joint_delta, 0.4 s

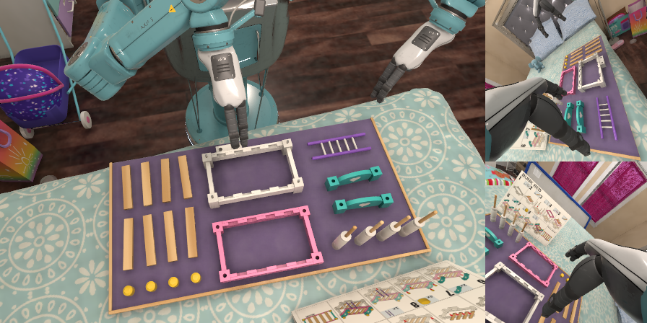R joints 119 12 -58 94 63 -115 68, 562 -36 363, 0 0 -100, 100 0 0, 96, tips 15 -12 123, 23 105 124, 6 106 125. L joints 98 77 -48 105 113 -88 -23, 488 341 288, 0 0 -100, -54 84 0, 96, tips 15 12 123, 24 -105 124, 6 -106 125. Torso joints 123. Base. Camera 916 -65 876, -45 5 -89, 18 98 -3

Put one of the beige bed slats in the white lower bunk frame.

R483584468585555587455490t500510501i500487501m500490500 L504499502500501496502500i499500500m500500500 T498
